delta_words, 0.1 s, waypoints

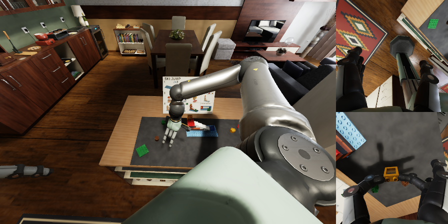R 39 618 379, -2 100 0, -50 -1 -87, 25, tips 0 -23 128, 23 89 139, 0 20 130, -23 89 140. L -371 308 36, 1 100 0, 84 -1 54, 126, tips 0 76 145, 23 -74 147, 0 -74 147, -23 -74 147. Base. Head -33 48. Camera 726, 0 74 67, 100 0 0

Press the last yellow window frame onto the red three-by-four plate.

R right 35 up 25 away 22 tipnear 1 cw 18 close 14t500516492i500495503m500473483r500497502 L right 1 away 1 tipaway 0 B500500500 E504499
